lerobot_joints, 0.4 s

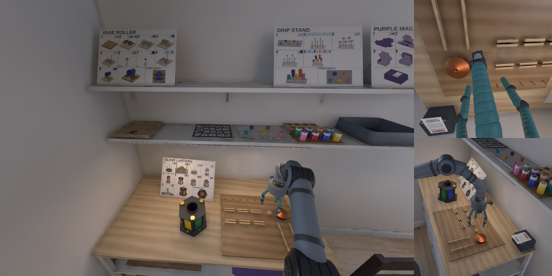R joints 34 -19 64 67 -16 59 108, 640 -214 104, -2 1 -100, -65 76 2, 98. Torso joints 852. Base. Camera 31 173 915, 88 5 -47, 5 -100 0
{"j1.pos": 34.2, "j2.pos": -18.6, "j3.pos": 63.9, "j4.pos": 66.9, "j5.pos": -15.6, "j6.pos": 58.7, "j7.pos": 108.0, "grip.pos": 77, "t1.pos": 852.5, "forward.pos": 0.0, "left.pos": 0.0, "turn_left.pos": 0.0}

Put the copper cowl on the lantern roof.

{"j1.pos": 33.9, "j2.pos": -10.4, "j3.pos": 72.6, "j4.pos": 50.5, "j5.pos": -18.3, "j6.pos": 67.6, "j7.pos": 99.8, "grip.pos": 77, "t1.pos": 852.5, "forward.pos": 0.0, "left.pos": 0.0, "turn_left.pos": 0.0}
